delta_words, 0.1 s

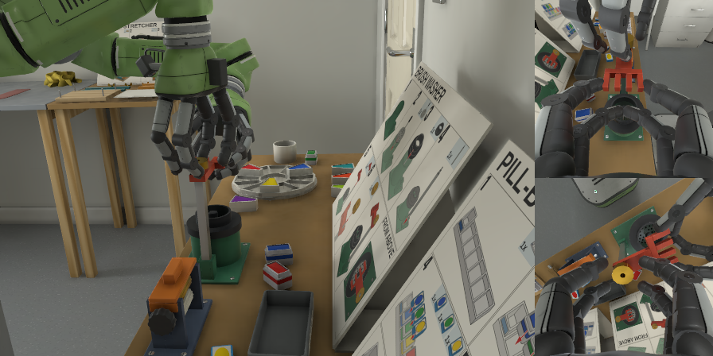R -101 214 677, 0 100 0, 54 0 84, 37, tips 18 -26 147, 18 26 147, -18 26 146, -18 -26 147. L -95 251 757, -11 50 -86, -99 1 13, 43, tips 18 28 147, 18 -31 147, -18 -7 140, -18 6 140. Base. Camera 1197, -2 34 94, 100 5 0

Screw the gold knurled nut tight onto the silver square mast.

R right 3 away 1 ccw 29t500500500i500500500m500500500r500500500 L right 0 close 15t500480494i500529491m500503499r500497499 B500500500
